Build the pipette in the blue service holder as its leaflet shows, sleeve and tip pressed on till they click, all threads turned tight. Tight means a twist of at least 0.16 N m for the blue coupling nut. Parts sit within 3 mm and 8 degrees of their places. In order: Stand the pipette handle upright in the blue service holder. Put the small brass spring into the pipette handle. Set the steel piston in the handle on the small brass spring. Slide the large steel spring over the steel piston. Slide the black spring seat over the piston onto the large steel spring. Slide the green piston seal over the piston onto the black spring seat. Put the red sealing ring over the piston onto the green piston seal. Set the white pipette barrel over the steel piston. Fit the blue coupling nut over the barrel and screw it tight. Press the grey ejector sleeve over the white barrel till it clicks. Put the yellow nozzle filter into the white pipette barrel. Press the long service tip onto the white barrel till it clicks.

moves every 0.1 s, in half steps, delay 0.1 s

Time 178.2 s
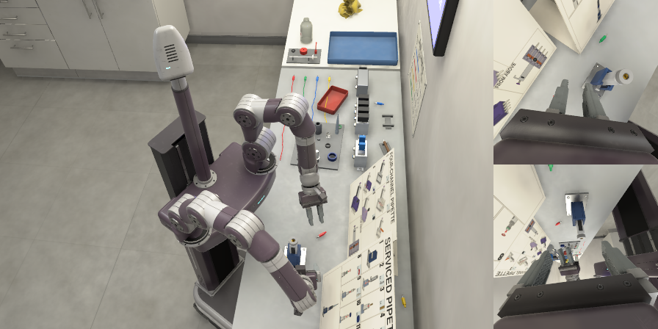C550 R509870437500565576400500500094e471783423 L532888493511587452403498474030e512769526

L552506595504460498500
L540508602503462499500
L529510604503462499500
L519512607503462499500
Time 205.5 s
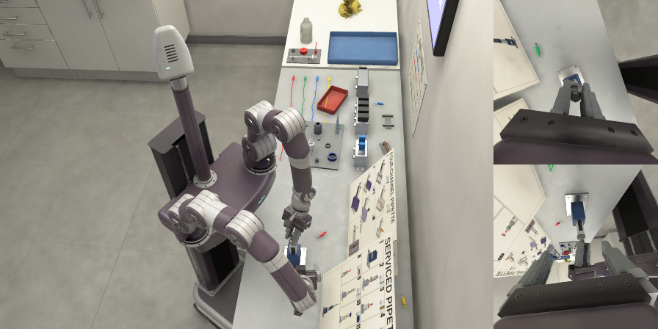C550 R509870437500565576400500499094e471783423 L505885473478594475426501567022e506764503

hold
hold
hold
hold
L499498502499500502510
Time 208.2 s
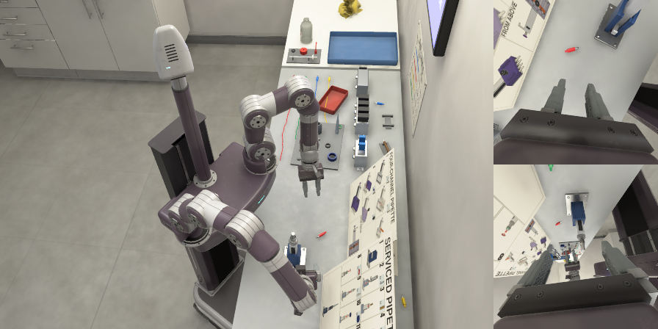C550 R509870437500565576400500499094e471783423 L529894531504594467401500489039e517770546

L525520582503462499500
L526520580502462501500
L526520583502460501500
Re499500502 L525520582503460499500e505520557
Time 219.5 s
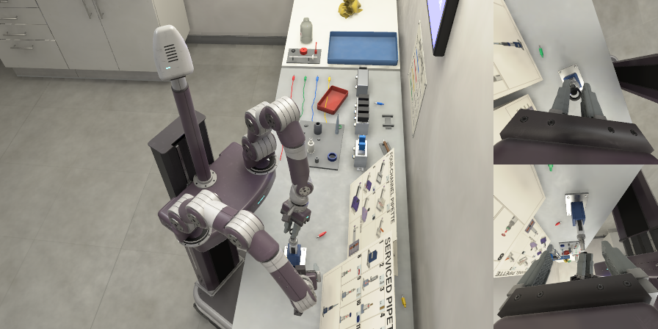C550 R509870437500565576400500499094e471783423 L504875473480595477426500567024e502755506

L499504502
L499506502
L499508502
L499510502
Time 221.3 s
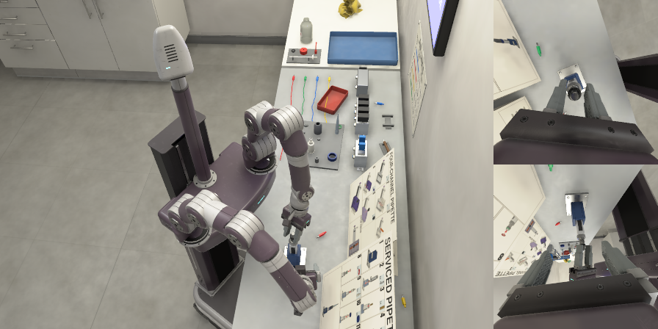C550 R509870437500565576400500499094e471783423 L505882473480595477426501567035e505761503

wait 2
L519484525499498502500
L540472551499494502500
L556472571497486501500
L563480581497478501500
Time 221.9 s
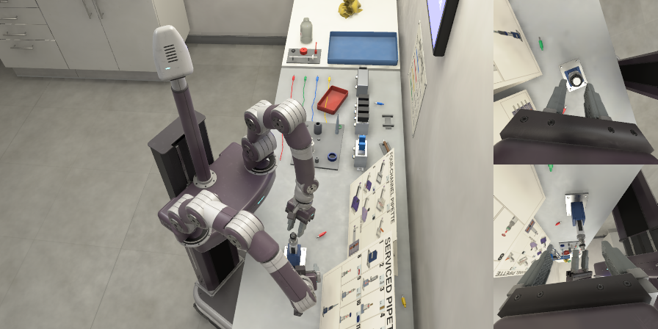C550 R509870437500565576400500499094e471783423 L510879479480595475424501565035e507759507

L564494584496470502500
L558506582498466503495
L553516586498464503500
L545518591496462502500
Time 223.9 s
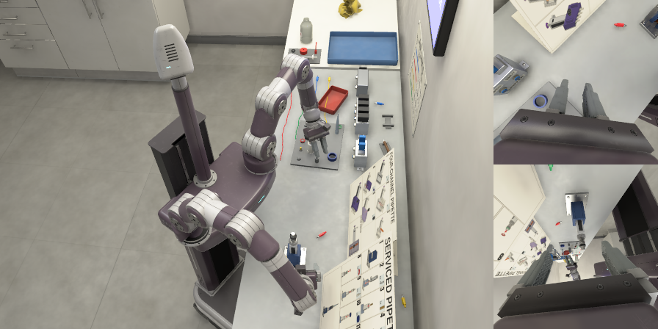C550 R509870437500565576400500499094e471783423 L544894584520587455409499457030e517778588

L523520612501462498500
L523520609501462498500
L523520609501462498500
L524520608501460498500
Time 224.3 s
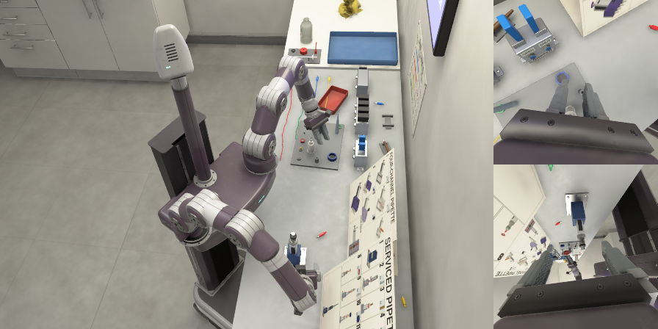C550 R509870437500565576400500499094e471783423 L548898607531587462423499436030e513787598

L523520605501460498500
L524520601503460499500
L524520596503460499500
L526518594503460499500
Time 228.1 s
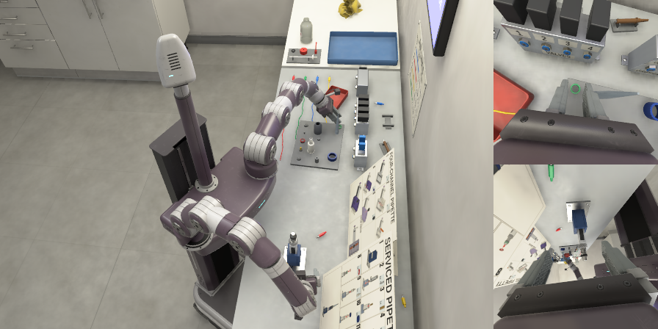C550 R509880437500565576400500499094e471792423 L572917655559580490484500401030e513829610

R497518501e500518500 L498516499e500520500
R497516501e500516500 L498516499e499520502
R498514499e500516500 L498512499e501518503
Re499512502 Le500512500
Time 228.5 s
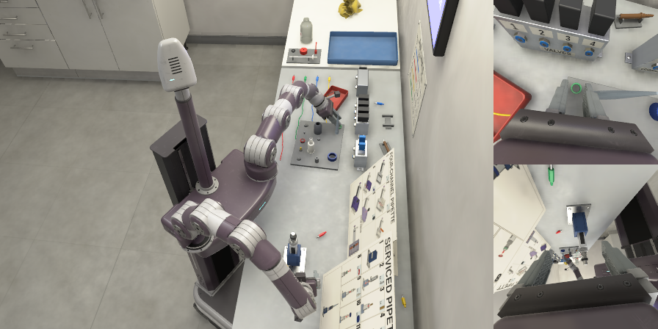C550 R509883437500565576400500499094e471796423 L572921655559580490484500401030e514832610

Re496508502 L498500499e500506500
Le499502502
Re499500502 Le500504500
hold
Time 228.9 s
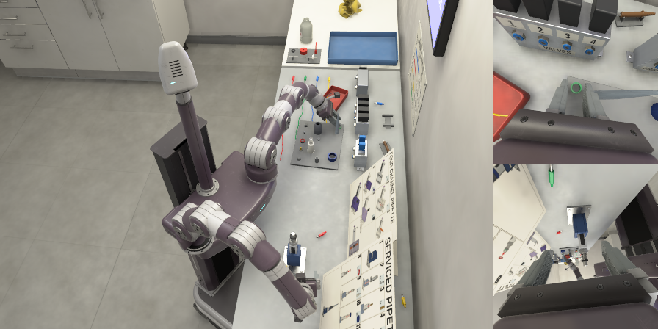C550 R509884437500565576400500500094e471798423 L572921655559580490484500401030e514834610

L501500498
L510508492
L517516490
L513520492
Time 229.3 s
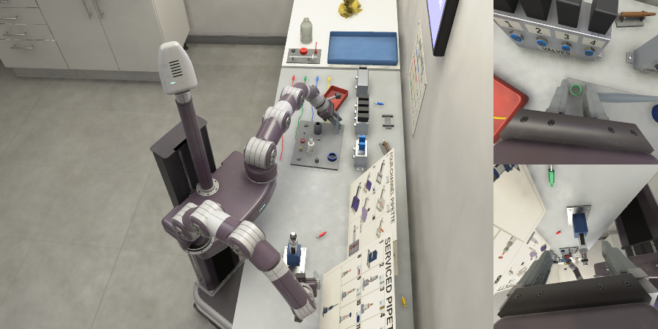C550 R509884437500565576400500499094e471798423 L573923654559580490484500401030e514835610

L505518496
L499510497
hold
L498498499
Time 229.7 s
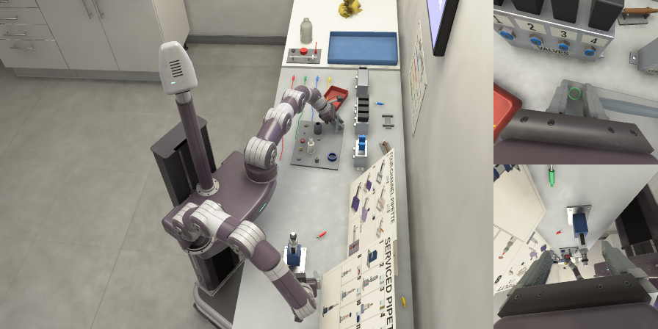C550 R509884437500565576400500499094e471798423 L575926654559580490484500401030e515838609

L498498499501500498490
hold
hold
hold
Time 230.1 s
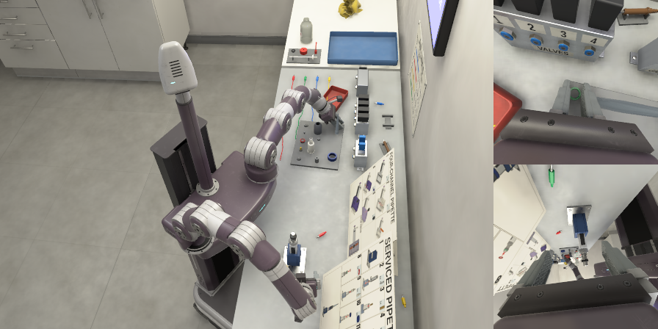C550 R509884437500565576400500499094e471798423 L575926654559580491484500401023e515838609

hold
L498498499500500500496
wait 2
L498496499
R497488501e502488501 L498486499e500494500
R498472499e502472501 L498470499e500478500
R498460499e502462501 L497458501e500466500
R497464498e502464501 L497462498e502466501
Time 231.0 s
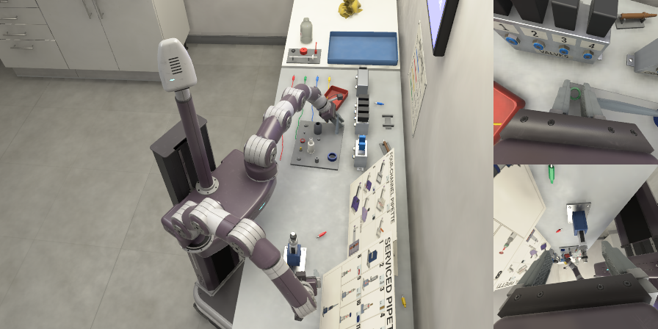C550 R509880437500565576400500499094e471795423 L575922654559580491484500401023e515836609

R496474499e502474501 L497474498
L498488499
hold
hold
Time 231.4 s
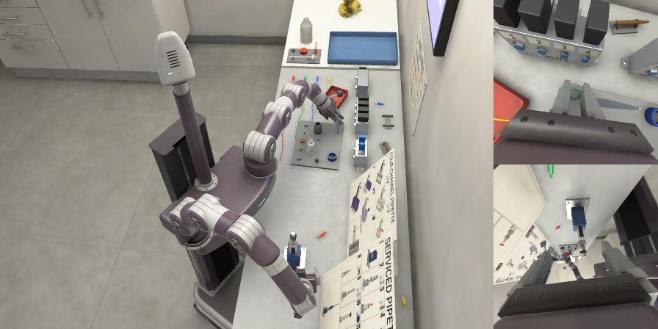C550 R509876437500565576400500499094e471789423 L575918654559580491484500401023e515830609

R498498499
hold
L487488505499500502500
L463472519499496504500
L441454523502496508500
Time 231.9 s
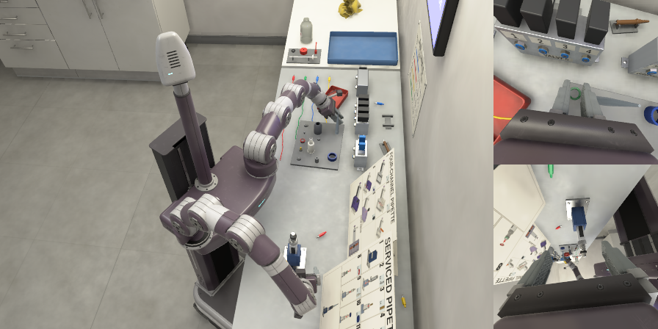C550 R509876437500565576400500499094e471790423 L573917654558581491484500401023e515830609

L427444511503500514500
L429448481502510516500
L441456444501524513500
L457464418501536510500
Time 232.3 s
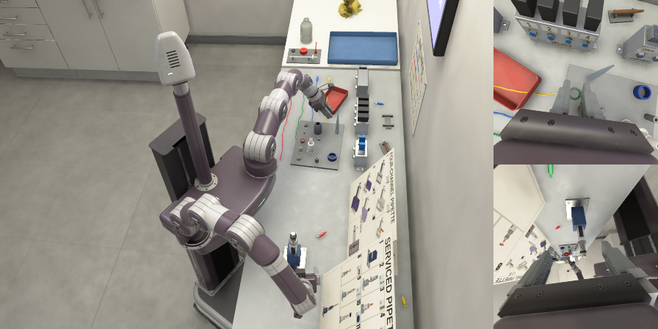C550 R508876437500565576400500499094e471790423 L560907655552585491482501402023e510816610

L466470407500540507500
L470472405499540504500
L471474403499540502500
L472474399499540502500
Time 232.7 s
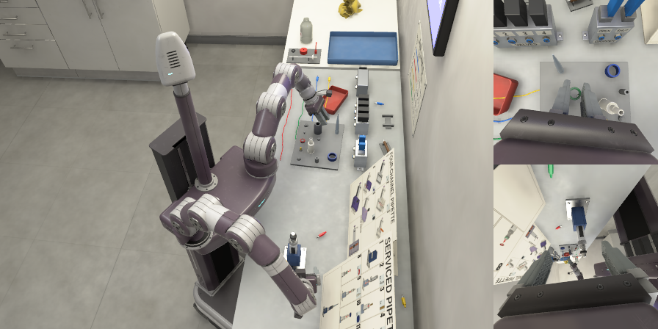C550 R509876437500565576400500499094e471790423 L553901636544587480456501410023e509801606

L472476394499540502500
L470476391497540501500
L470476388497540501500
L471476386497538501500
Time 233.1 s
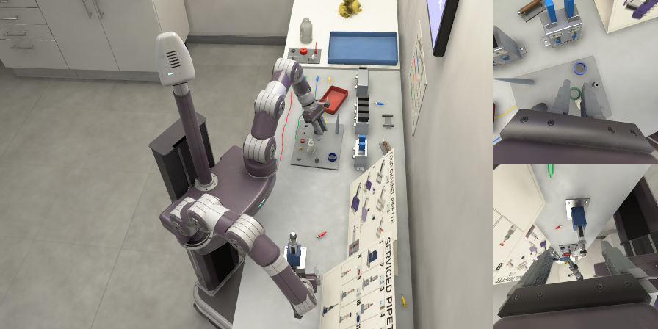C550 R509876437500565576400500499094e471790423 L547896615536588469433501425023e509790599

L471476386497538501500
L471476386496536499500
L472478387496536499500
L471480386497536498500
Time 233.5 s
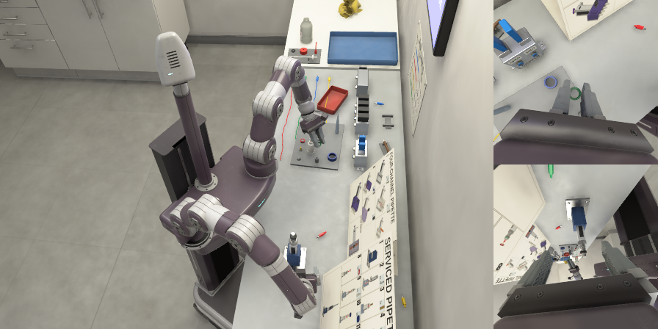C550 R509876437500565576400500499094e471790423 L542892593527587460417500445023e510781590

L471480386496534499500
L471478389496534499500
L470478388494534498500
L470480388494532498500
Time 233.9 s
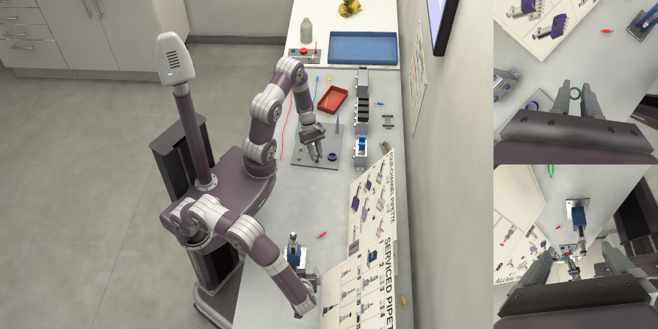C550 R509876437500565576400500499094e471789423 L537888570517587453406500467023e511774579

L470480388494532498500
L468480389496532499500
L468478389496532499500
L468478389494532501500e512482436
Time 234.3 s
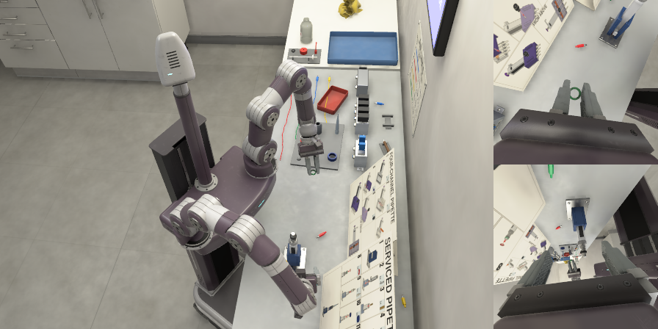C550 R509876437500565576400500499094e471789423 L531884547506585448401500488023e513769567

L468478389493532500500e510484435
L467478391493530500500e504486430
L466478393494528498500e496486427
L465476394494528498500
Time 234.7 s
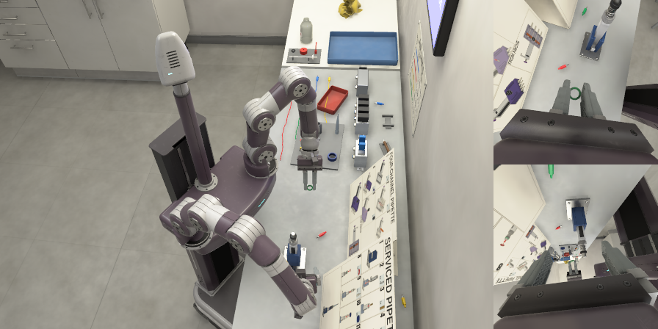C550 R509876437499565576400500499094e471789423 L525881525494584446401500510023e514765553

L463476393493528500500
L462476395494526501500
L461474397494524501500
L459472400494520501500
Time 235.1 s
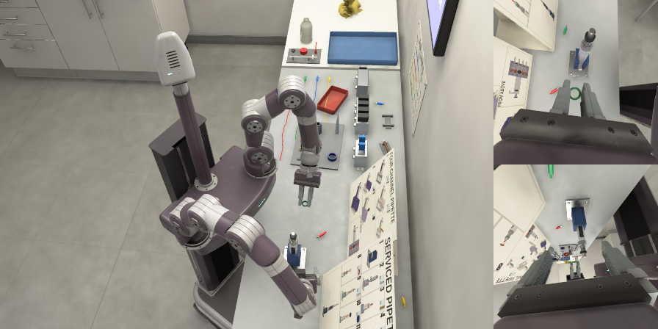C550 R509876437500565576400500499094e471789423 L519876503484583446404500529023e511762538

L457470403493518503500
L457472413493514503500
L461476425494512501500
L468482437494508501500
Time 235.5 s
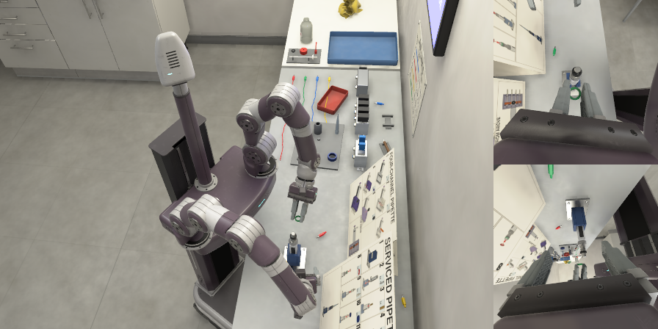C550 R509876437500565576400500499094e471789423 L510871483477581446408500540023e504759527

L473490450496506502500
L480500462497506501500
L485508476
L492512487
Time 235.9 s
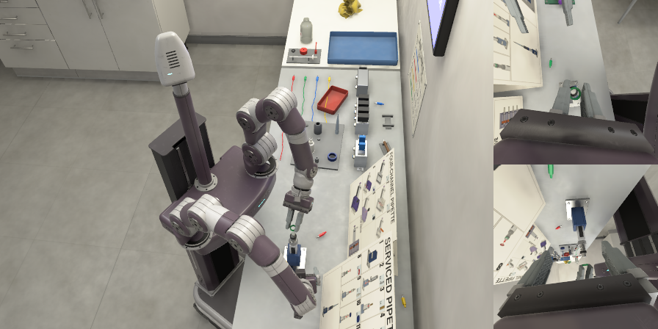C550 R509876437500565576400500499094e471789423 L505870474474580446410501544023e501759522

L496508495
L497506501
L499504502
hold
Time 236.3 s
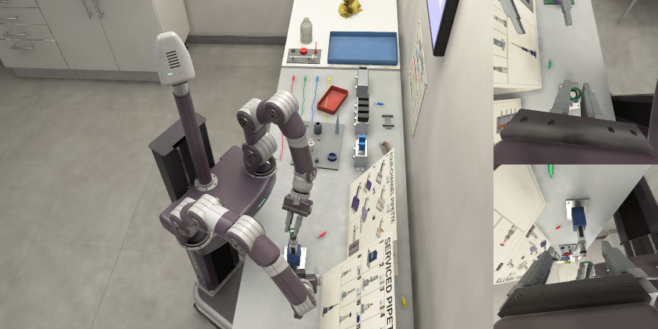C550 R509876437500565576400500499094e471789423 L505872472474580446410501544023e502761520

L499502502
hold
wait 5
L499500502
hold
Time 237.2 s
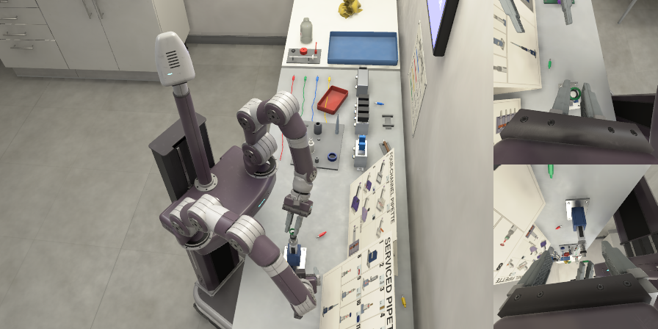C550 R509876437500565576400500499094e471789423 L505873473474580446410501544023e502761519

hold
hold
L501502503
L501508503
L501510503
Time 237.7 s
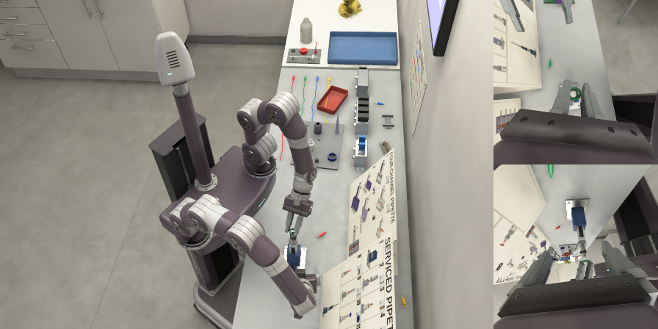C550 R509876437500565576400500499094e471789423 L505873473474580446410501544023e503762519

L499510502
L499510502
L499510502
L499512502
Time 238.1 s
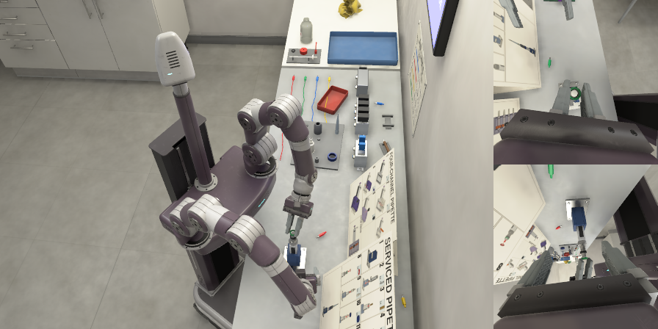C550 R509876437500565576400500499094e471789423 L506876473474580446410501544023e504763518

L499514502
L499514502
L499512502
L499506502
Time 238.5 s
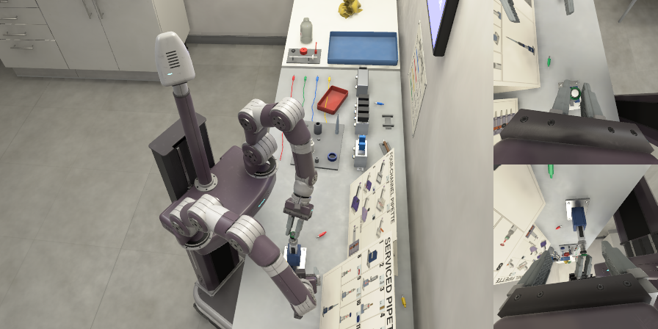C550 R509876437500565576400500499094e471789423 L506879473474580446410500544023e506766517

L497502501
hold
hold
L499498502
hold
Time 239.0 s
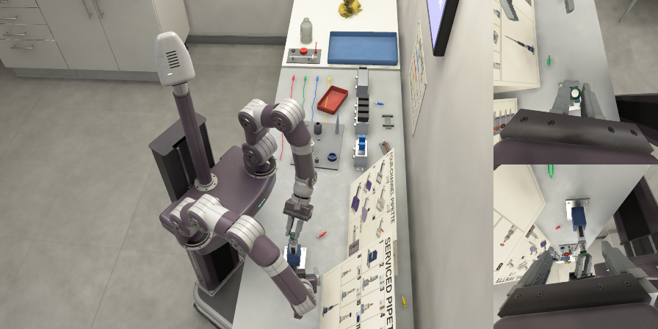C550 R509876437500565576400500499094e471789423 L506879473474580446410501544023e506767516

hold
L499500502500500500511
hold
hold
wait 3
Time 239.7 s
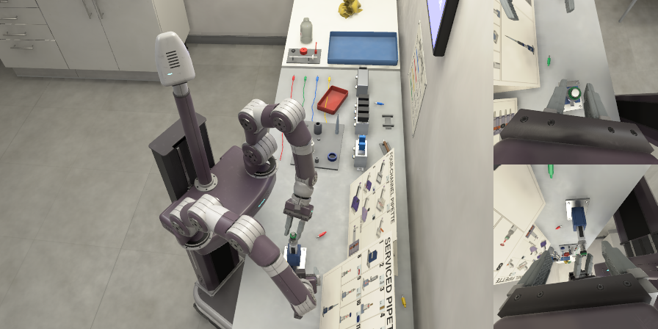C550 R509876437500565576400500499094e471789423 L506880473474580446410500544034e507767516

L513486528500498500505
L527476557500492500500
L539486575500480500500
L546504579503468499500
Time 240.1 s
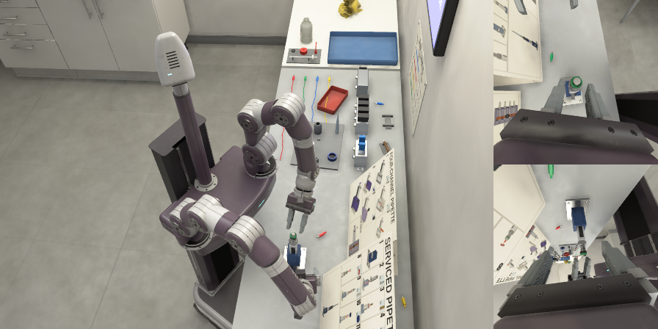C550 R509876437500565576400500499094e471789423 L509877480476580445409501541039e507765521

L550514580503462499500
L550514577503460499500
L548514578504460501500
L547516580506460499500
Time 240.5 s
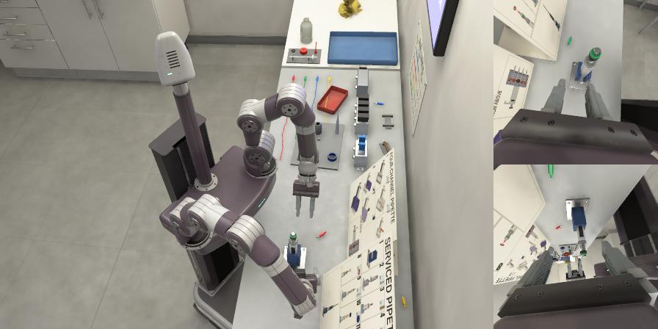C550 R509876437500565576400500500094e471789423 L520879496491580441401500515039e510765532

L544516585506460499500
L538516586504460501500
L533516590504460501500
L528516591504460501500
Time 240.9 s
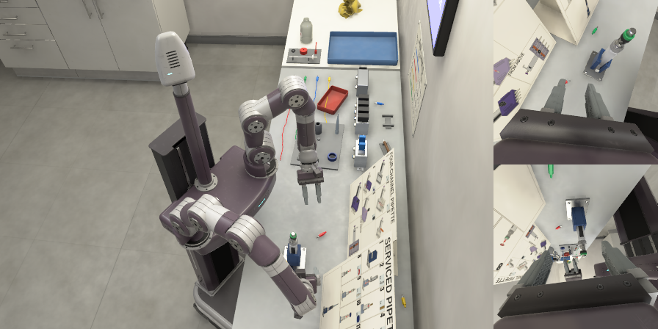C550 R509876437500565576400500499094e471789423 L529883514507581442401499487039e513767543

L522516592504460501500
L517516593504460501500
L513516595504460501500
L508516595504460501500
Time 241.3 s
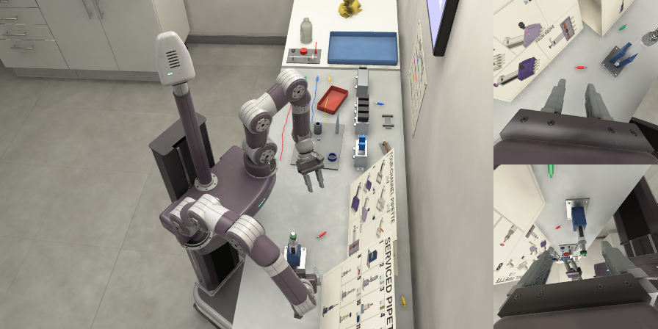C550 R509876437500565576400500499094e471789423 L533886532522582448408499460039e512770556

L504514597504460501500
Re499500502 L500514597503460502500e481510557
L497516597503460502500
L494516598503460502500
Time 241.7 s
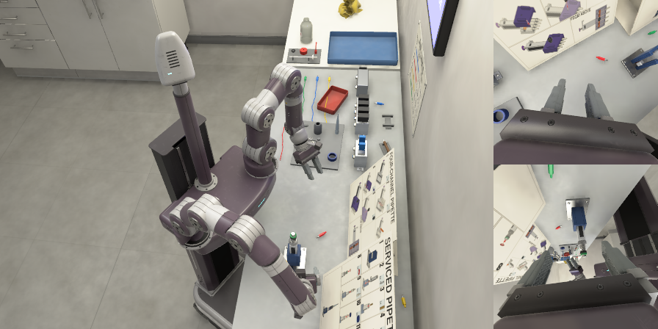C550 R509876437500565576400500500094e471789423 L534889552535583457423499436039e507772568

L494514598503460502500
L494514598503460502500
L492516598503460502500
L492516598503460502500
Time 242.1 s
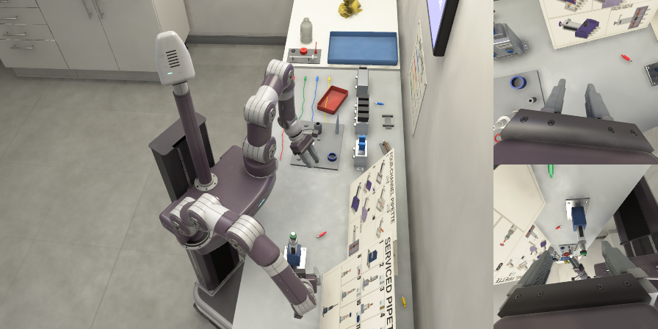C550 R509876437500565576400500499094e471789423 L533893572544584469443499418039e502775578

L492514598503458502500
L492514598502458504500
L491514600502460504500
L492514598503460502500
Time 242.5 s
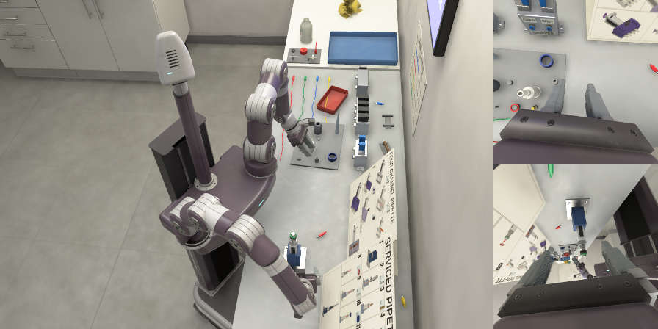C550 R509876437500565576400500499094e471789423 L532896592549585483469499405039e498779586

L492514598503460502500
L489514599502460504500
L489514599501460503500
L489514599501458503500
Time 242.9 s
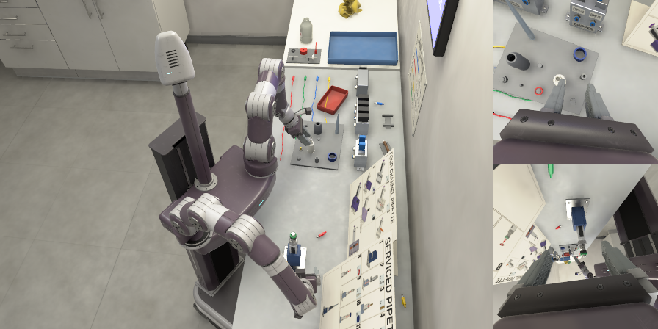C550 R509876437500565576400500499094e471789423 L530899612550586497496499400039e495783592

L489516599502458504500
L489522591502460504500
L492542569502462501500
L493558546502464501500
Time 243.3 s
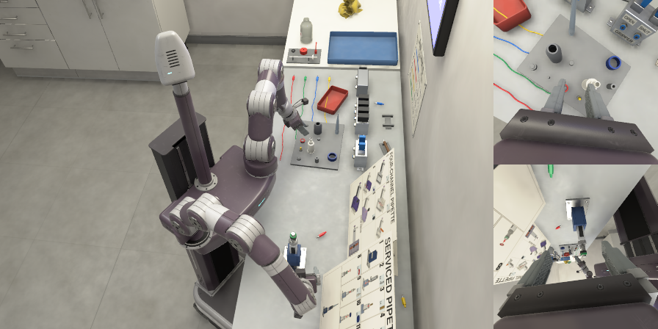C550 R509876437500565576400500499094e471789423 L529904631547587511524499403039e495788598

L494562523501468503500
L496554509501474503500
L496544502502484501500
L497532498
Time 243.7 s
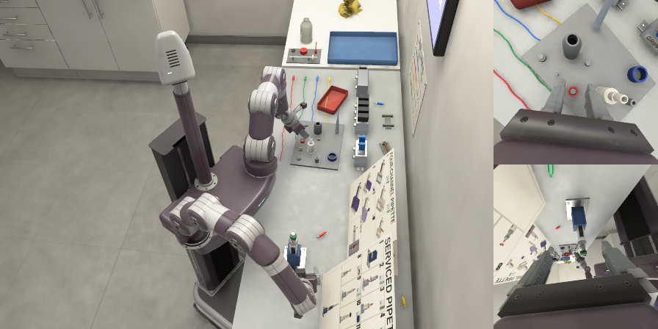C550 R509876437500565576400500499094e471789423 L528916635543588520543499410039e496799600

L498518499
L497508501
L497504501
L498504499
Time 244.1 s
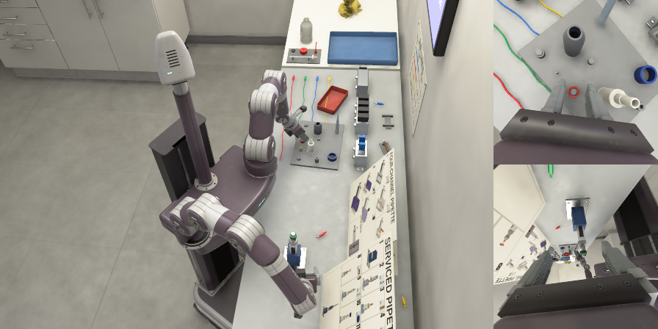C550 R509876437500565576400500499094e471789423 L528920635543588521544500410039e497804601

hold
L498500499
hold
L498500499
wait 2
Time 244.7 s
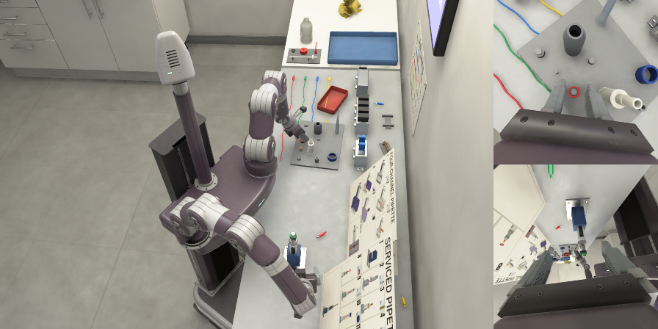C550 R509876437500565576400500499094e471789423 L528921635543588521544500410039e497804601

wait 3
L497496498
hold
L499498497
hold
